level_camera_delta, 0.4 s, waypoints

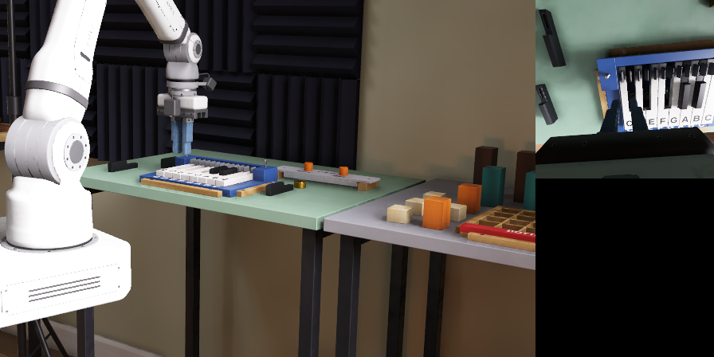R -187 271 1780, -1 100 -1, 83 0 -56, 17. Base. Camera 1119, 0 18 98, 100 -3 0

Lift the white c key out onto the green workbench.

R500535500500500499500
